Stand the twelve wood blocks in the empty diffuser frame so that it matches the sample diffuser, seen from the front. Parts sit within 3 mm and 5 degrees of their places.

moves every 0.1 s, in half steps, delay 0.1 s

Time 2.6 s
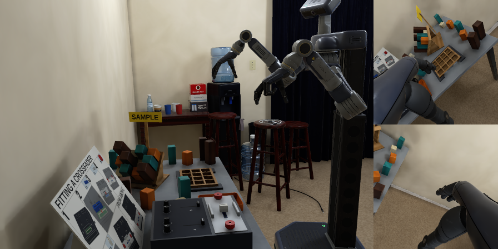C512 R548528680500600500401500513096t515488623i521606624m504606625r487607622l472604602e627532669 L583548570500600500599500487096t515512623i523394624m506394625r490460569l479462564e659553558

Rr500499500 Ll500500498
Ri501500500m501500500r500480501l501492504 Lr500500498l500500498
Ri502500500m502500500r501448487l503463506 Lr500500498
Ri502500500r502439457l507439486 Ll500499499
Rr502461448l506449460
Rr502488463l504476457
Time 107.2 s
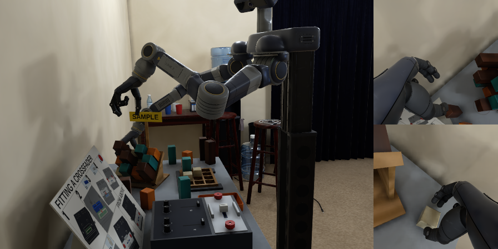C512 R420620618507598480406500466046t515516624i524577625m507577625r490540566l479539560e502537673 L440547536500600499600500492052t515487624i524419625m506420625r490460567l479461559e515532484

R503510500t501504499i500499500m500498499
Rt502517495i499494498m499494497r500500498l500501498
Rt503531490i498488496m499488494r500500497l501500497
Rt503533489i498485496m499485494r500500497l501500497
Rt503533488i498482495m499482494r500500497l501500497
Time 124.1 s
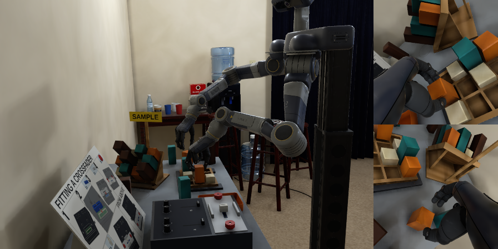C512 R492608626500600500432500427052t515513624i524580625m507580625r490540566l478540559e560528697 L505611554500600500600500508032t515476624i523429625m506429625r490457556l478458551e577568492

L503508500
L503510500
L503510500
L503510500
L502510499
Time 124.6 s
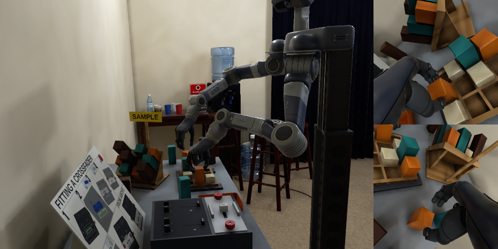C512 R492608626500600500432500427052t515513624i524580625m507580625r490540566l478540559e560528697 L505613555500600500600500507032t515476624i523429625m506429625r490457556l478458551e578568493

L502510499
L503508500
L503504500
hold
hold
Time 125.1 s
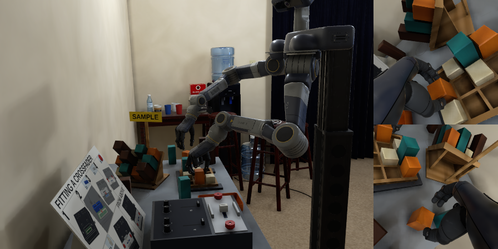C512 R492608626500600500432500427052t515513624i524580625m507580625r490540566l478540559e560528697 L505616555500600500600500507032t514476624i523429625m506429625r490457556l478458551e579569493

R502518499 Lt502480495i500511498m500510497
R502538499t500504500i500496500m500496500 Lt500494499i500503499m500503499
R502544499t500512500i500488500m500488500 Lt500501500i500499500m500499500
R503538500t500512500i500488500m500488500e495520489 Lt500502500i499497500m500498500
R504522499t500511500i500493500m500495500e494508492 L503500500t500503500i499497500m500497500
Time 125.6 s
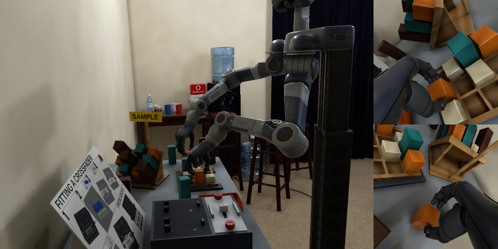C512 R492616625500600500432500427037t515520624i524572625m507572626r490540566l478540559e560533696 L505616555500600500600500507036t514479624i523428625m506428625r490457556l478458551e579569493

Rt500504499i500498499m500497499e498504497 L502494499t500504500i500496500m500496500
Rt501517495i499491497m499491496r500500498l501500498 L501472494t500508500i500493500m500492500r500501502l500501501
R503500500t503530490i498485496m499485494r500500497 L499448486500498500500t501506500i501494500m500494500r500502506l501502505
Rt504534488i498483496m499483494r500500497l501500497 L493432466500494500500m500497500r500501505l500502504e489474478
R503494498t504534488i498482496m499482494r500500497 L489432447500492500500r500503504l501502504e496468471
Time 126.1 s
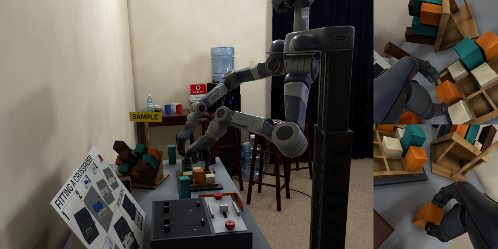C512 R492617625500600500432500427032t515523624i524570625m506570625r490540564l479540558e560534695 L504609553500600500600500508051t515486624i523420625m506420625r490459560l479460554e578568492

R508476487500506500500i498482495r500500497l500500498 L484444427500490500500r500502504l501502503e508470467
R513456471500512500500r500500497l500500498e484462499 L482458417500490500500e518474467
R524448451502520499500t503532489i498483495m500484494r500500497l500500498e489480495 L481468412500488500500l500500502e522478469
R532450435502528499500t503530490i498485495m500485494r500500497l500501498e489504488 L480476408500488500500r500499501e523480474
R536456427500532500500t502528491i498486496m500486495l500501498 L480480408500488500500r500499501e522480476
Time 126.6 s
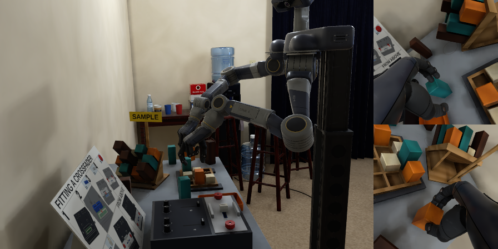C512 R496609618501600500424501435032t515523624i524569625m506569625r490540559l479540554e558529695 L499596532500600500598500518052t515487624i524420625m506420625r490461564l479462558e581561483

R535460425500534500500t502527491m499487495r500501498l500501498 L481482412500488500500r500499501l500499501e519480479
R533464427501534502500t502527492l500501498 L486484429498490501500e513484483
R535468425501534502500i499487497 L490488448498492501500r500500501e507488490
R536470424500534500500r499501499l500501499 L494494475
R536476424500534500500 L500498493
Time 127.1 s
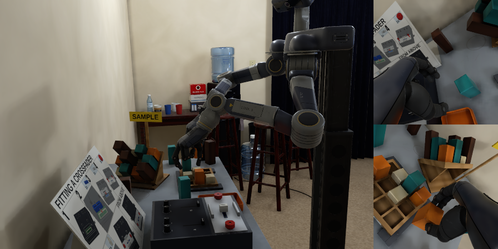C512 R505599597500600501408500462032t515522624i523570625m506569625r491541557l478541551e552534685 L495592512500600500596500527052t515487624i524420625m506420625r490460566l479461559e586556478

R536490424500534500500 L503498500
R536510427500534500500t502526492r500502499
R529540444500526500500e484532420
R520560463500518500500e496532444
R510560483e505530469
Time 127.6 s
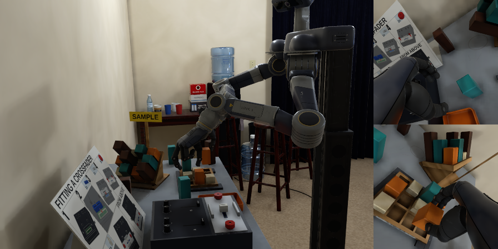C512 R513602579500600500401500489032t515522624i523570625m506569625r490543556l478542551e544542662 L495592512500600500596500527052t515487624i524420625m506420625r490460566l479461559e586556478

R505548496e508522487
R504526502e505510496
R504508502
hold
hold
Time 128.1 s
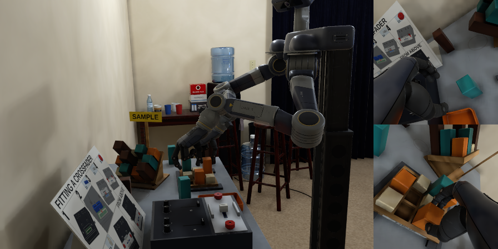C512 R514611577500600500400500491032t515522624i523570625m506569625r490543556l478542551e545547658 L495592512500600499596500527052t515487624i524420625m506420625r490460566l479461559e586556478

R501498502
hold
L502498503
R502498503 L504498505
hold
hold
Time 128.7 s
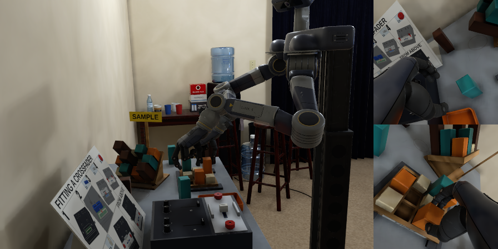C512 R514611578500600500400500491032t515522624i523570625m506569625r490543556l478542551e545547658 L495592512500600500596500527052t515487624i524420625m506420625r490460566l479461559e586556478

hold
L501498502
R501498502
R500502500t501527492i499486496m500487495
R501506502
R503510500
R503510500
R503510500
